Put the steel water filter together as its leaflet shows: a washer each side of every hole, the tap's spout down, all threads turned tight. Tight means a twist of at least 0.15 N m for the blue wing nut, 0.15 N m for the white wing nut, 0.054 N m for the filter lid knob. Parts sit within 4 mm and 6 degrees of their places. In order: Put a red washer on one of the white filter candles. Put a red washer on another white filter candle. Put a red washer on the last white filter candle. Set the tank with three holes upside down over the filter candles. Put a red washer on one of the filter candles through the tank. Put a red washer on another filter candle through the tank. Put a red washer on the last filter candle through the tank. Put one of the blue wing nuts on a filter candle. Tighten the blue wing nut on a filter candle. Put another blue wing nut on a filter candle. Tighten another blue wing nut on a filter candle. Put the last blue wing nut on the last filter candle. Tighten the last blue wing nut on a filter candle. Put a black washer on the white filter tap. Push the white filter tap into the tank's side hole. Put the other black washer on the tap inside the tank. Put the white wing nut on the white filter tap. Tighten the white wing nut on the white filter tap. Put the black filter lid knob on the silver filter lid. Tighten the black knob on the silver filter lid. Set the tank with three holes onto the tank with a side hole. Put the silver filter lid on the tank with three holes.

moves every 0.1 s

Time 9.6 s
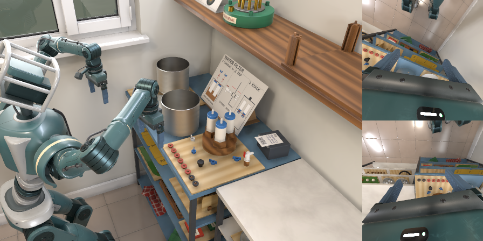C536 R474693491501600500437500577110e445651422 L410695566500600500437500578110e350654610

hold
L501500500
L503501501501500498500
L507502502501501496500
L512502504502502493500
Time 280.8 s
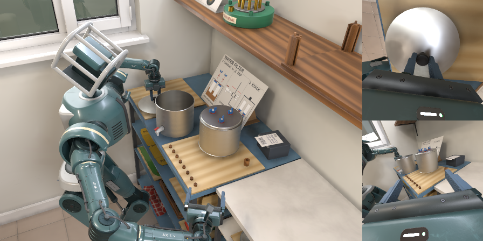C536 R525727459515500599599500485109e445706404 L466760662500600501598500518031e390697660

L500503499499562502500e502498501
L499503499499562501500
L499502499499562501500e501498500
L499502500499561502500
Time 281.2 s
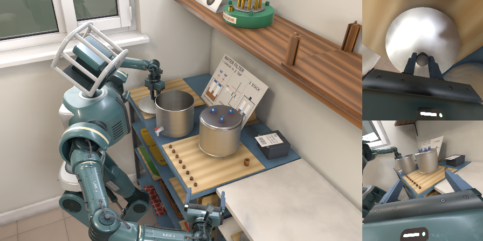C536 R525728459515500599599500485109e445706404 L466760662501600501576500435031e390695660

L499502500499562502500e501499500
L499502500499562502500
L499502500500561501500e500498500
L499502500500561501500
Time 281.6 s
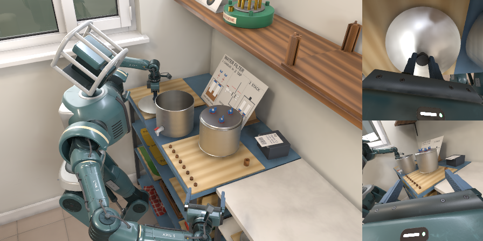C536 R525728459515500599599500485109e445705405 L466760662501600500497500400031e391694660

L499502500499562502500e501498501
L499502501499562502500
L499502501499562501500e501498501
L499502500499562501500e500499501
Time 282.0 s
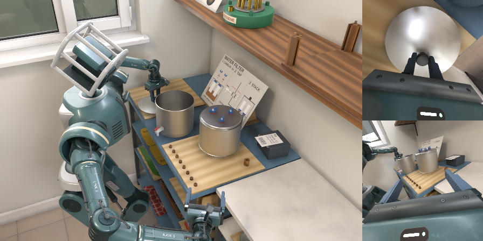C536 R525727459515500599599500485109e445706404 L466760662501600501427501432031e391693660

L499502500499561502500
L499502500499561502500e502499501
L500502500499562502500
L500502500499562502500e501498501
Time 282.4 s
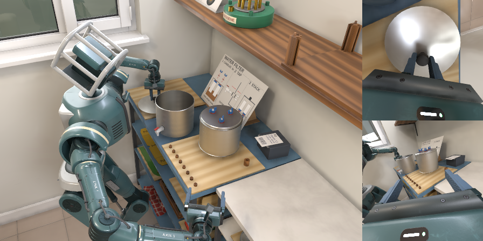C536 R525728459515500599599500485109e445706404 L465760662501600500403501524031e391692660

L500502501499562502500
L500502501499561502500e501499501
L500502500500561501500
L500502500500558501500e501501501
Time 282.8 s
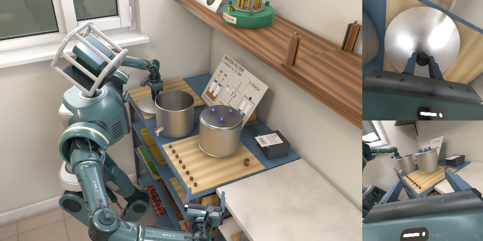C536 R525727459515500599599500485109e445706404 L465760662501600500457500590031e391691660

L500502500500538501500
hold
hold
hold
L501502500500500500510
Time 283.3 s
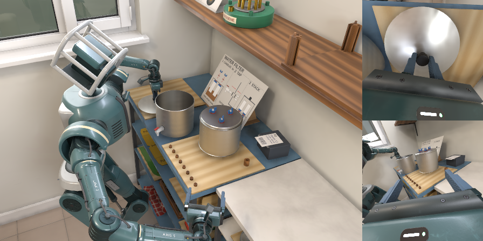C536 R525728459515500599599500485109e445705405 L465760662500600500479500598031e391691661

hold
hold
hold
L500499500500496500500
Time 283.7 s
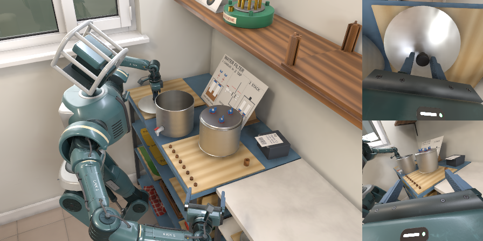C536 R525727459515500599599500485109e445705405 L465761662500600500479500598041e391691661

L500499500500475500500
L500500500501452500500e499501500
L500500500501441499500
L500499500501439499500e499503500
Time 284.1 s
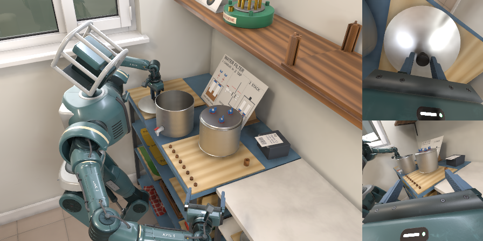C536 R525728459515500599599500485109e445706404 L465761662500600500430500571041e391692661

L500499500500438499500
L500500500500438499500e500503500
L500500500501438499500
L500499500501438499500e499503501
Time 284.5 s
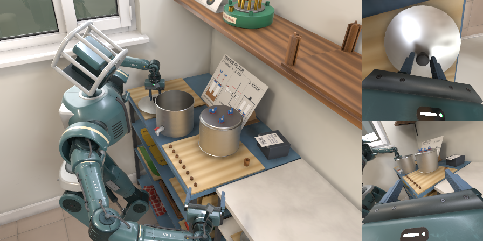C536 R525728459515500599599500485109e445706404 L465760662500600500401500490041e391692661

L500499500501439499500
L500500500500439499500e499503500
L500500500500438499500
Re499501500 L499500500501438499500e499505500
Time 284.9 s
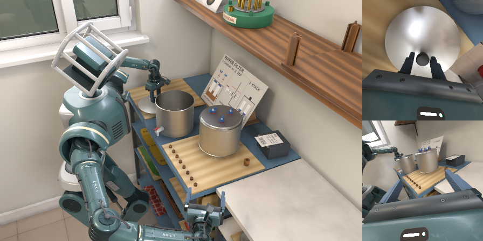C536 R525728459515500599599500485109e445706404 L466760662500600500436500423041e391693660

L499499500501438500500
L500500500500438499500e499504499
L501500500501438499500
L500500500501439499500e501502500
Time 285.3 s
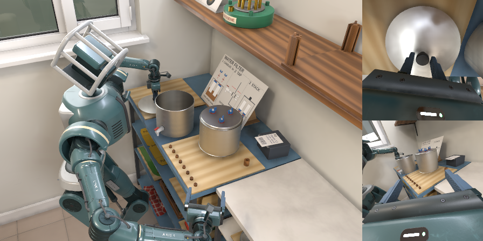C536 R525727459515500599599500485109e445705405 L465760662500600500531500405041e391694660

L500500500501439500500e500505500
L500500500501438499500
L500500500501438499500e501502500
L500500500500438499500
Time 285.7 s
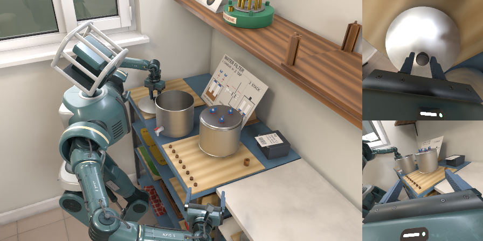C536 R525727459515500599599500485109e445706404 L465760662500600501589500454041e390695660

L500500500500439499500e498504499
L500500500501439499500
L500500500501438500500e500504500
L500501499501438500500
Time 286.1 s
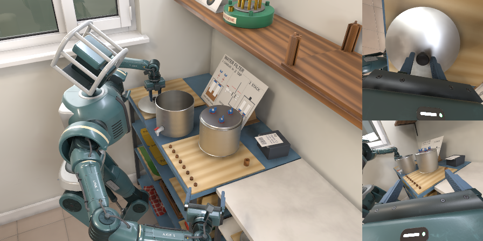C536 R525727459515500599599500485109e445706405 L465760662500600500592500540041e390697660

L500500500501438499500e499506499
L500500500501443499500
L500500500500463499500
hold
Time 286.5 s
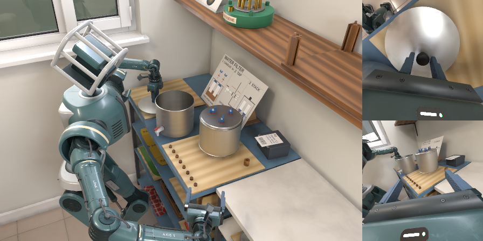C536 R525727459515500599599500485109e445705405 L465760662500600501532499595041e390698660

hold
L500500500500500500500
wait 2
L500500500500500500482
hold
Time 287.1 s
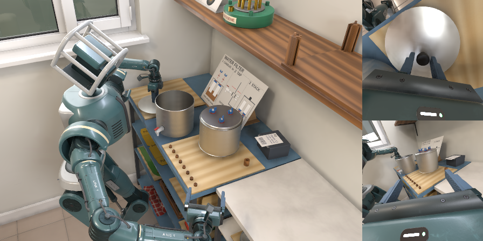C536 R525728459515500599599500485109e445705405 L465760662500600500527500596036e390698660

hold
hold
L500500500500504500500
L500501500500525501500e501500501
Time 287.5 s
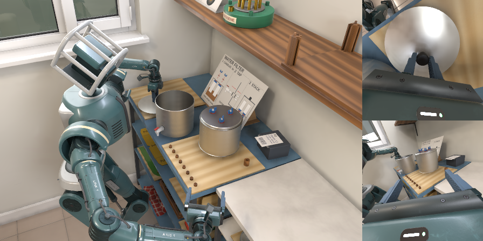C536 R525727459515500599599500485109e445705405 L465760662500600500528500596031e390698660

L500501500499548501500
L500502500499559501500e499499500
L500503500499562501500
L500503500499562501500e502496501
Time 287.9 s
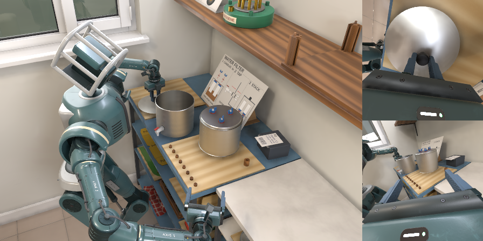C536 R525727459515500599599500485109e445706405 L465760662501600501587499549031e390697660

Re500500500 L500503500499561502500
L500503500499561502500e502498501
L500503500499562501500
L499503501499562501500e501500500
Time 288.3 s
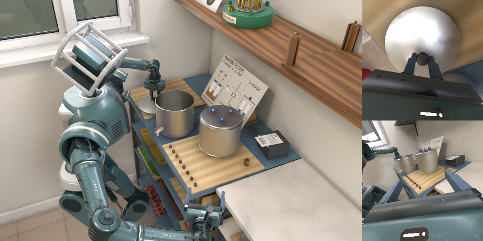C536 R525727459515500599599500485109e445706404 L465760662500600500597500474031e390695660

L500503501499562502500
L500503501500562502500e502498501
L500503501500562501500
L500503501500561501500e500499500
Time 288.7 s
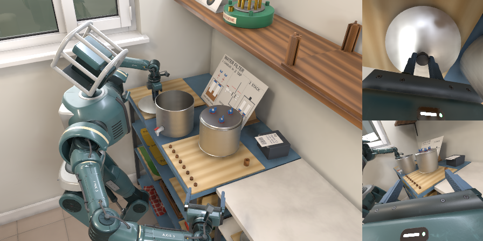C536 R525727459515500599599500485109e445706404 L465760662500600500530500404031e391694660

L500503500500561501500
L500503500499562501500e501498500
L500503500499562501500
L500503500499562501500e501500499
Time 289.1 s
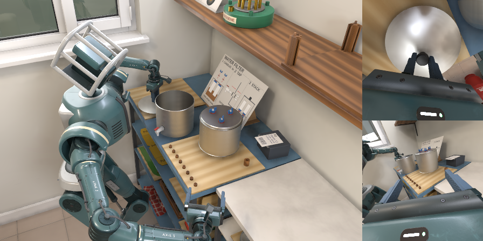C536 R525727459515500599599500485109e445706404 L465760662501600501445501417031e391693660

L500503500499562502500
L500503500499562502500e502499501
L499502500499562502500
L499502500499561502500e502499501
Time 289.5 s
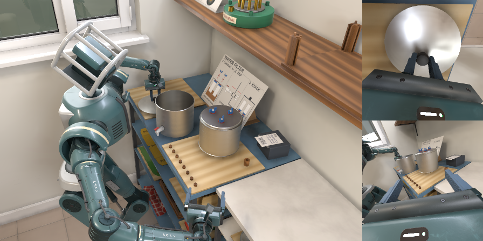C536 R525728459515500599599500485109e445706404 L466760662501600501402501480031e391692660

L499502500499561502500
L500502500499562502500e501498501
L500502500499562502500
L499502500500562502500e503500501
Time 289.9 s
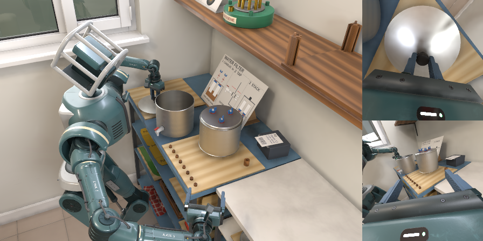C536 R525728459515500599599500485109e445706404 L466760662501600500430501572031e391691661

L499502501500558502510
L499502501500537501500
hold
hold
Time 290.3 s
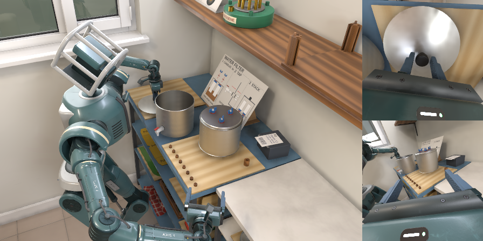C536 R525727459515500599599500485109e445706404 L465761662500600500478500598041e391691661

hold
hold
L501500500500477500500
L500499500501453500500e499503500
L500499500501442499500
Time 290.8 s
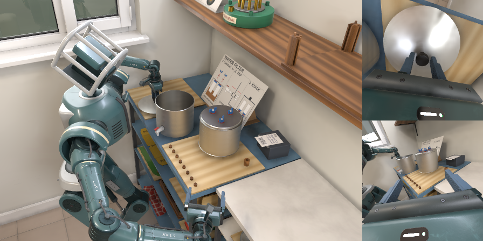C536 R525728459515500599599500485109e445706404 L465761662500600500448500586041e391691661

L500499500501441499500e499504500
L500499500500441499500
L500499500500441499500e500502500
L500500499501440499500
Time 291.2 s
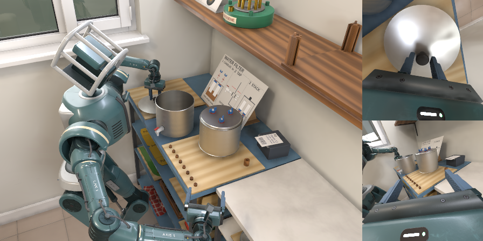C536 R525727459515500599599500485109e445706405 L465760662500600500402500518041e391692661

L500500499501440499500e500503500
L500500500501441499500
L500500501500441499500e499503501
L500500500500441499500
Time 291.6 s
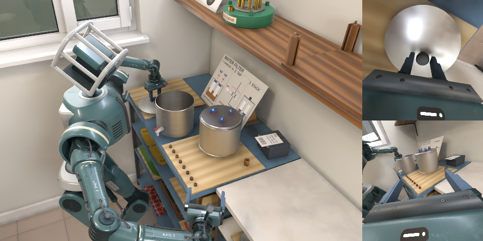C536 R525727459515500599599500485109e445706404 L465760662500600500422500437041e391692661

L500500500500445499482e500503501
L500500500501465500500
L500500500500486500500
hold
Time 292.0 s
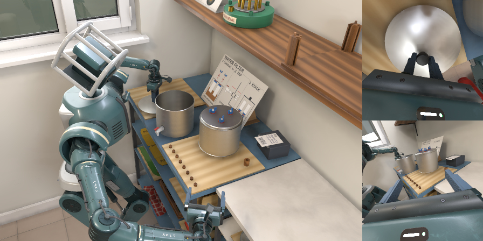C536 R525727459515500599599500485109e445706404 L465760662500600500465500406031e391693661

L500500500500504500500
L500501500500524500500e500500501
L500502500500546501500e500500501
L500503500499558501500
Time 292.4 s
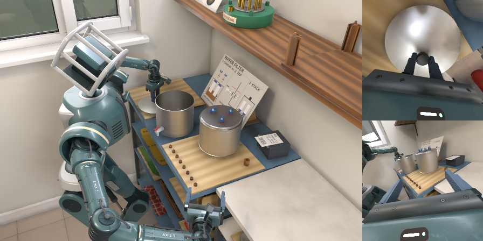C536 R525727459515500599599500485109e445706404 L465760662500600501437501423031e391693660

L500504500499560501500e501499501
L499505499499560501500e501500500
L499505499499560502500e502500501
L499505499499560502500e502499501
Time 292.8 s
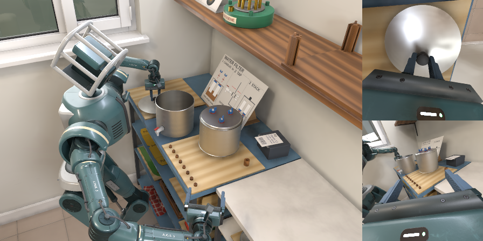C536 R525727459515500599599500485109e445706405 L466760662501600501400501498031e391692660

L499505499499560502500e501497500
L499504500499561502500e502497501
L500503500499558502500e501498501
L500502500500537501500
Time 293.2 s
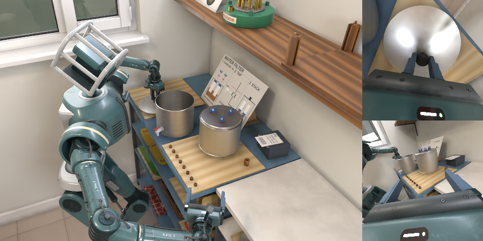C536 R525727459515500599599500485109e445706404 L466761662500600500432500574031e391692661

L499502500500514500500
L500502500500503500500
hold
L500502500500500500510
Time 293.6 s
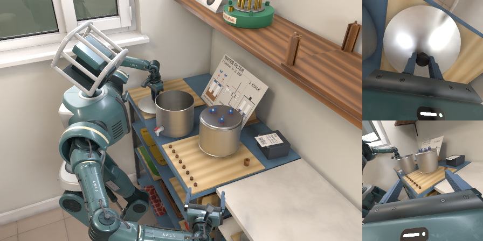C536 R525727459515500599599500485109e445706404 L465761662500600501442500581031e391691661

hold
L500501500
hold
L500499500500496500500
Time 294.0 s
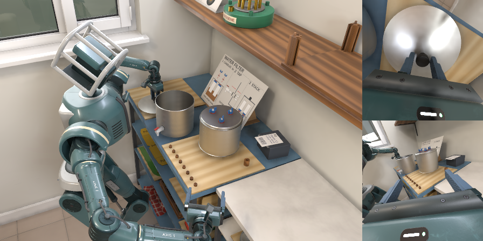C536 R525728459515500599599500485109e445706404 L465762662500600501442500581041e391691661

L500498500500478500500
L500497500500457500500e499502500
L500497500500446499500
L500498500501444499500e499503500
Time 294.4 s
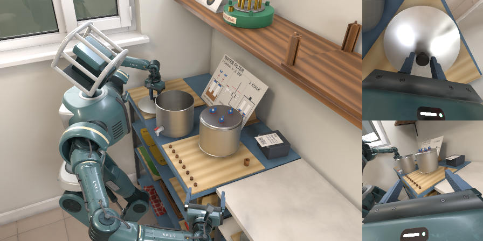C536 R525728459515500599599500485109e445706404 L465761662500600500409500542041e391692661

L500499500501444499500
L501500500501448499482e500503501
L500500500500467500500
L500500500500487500500
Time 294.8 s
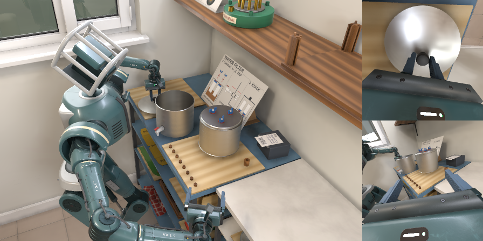C536 R525728459515500599599500485109e445706405 L465760662500600500403500476031e391693661

hold
L500500500500504500500
L500502500500523500500
L500503500499543500490e500499500
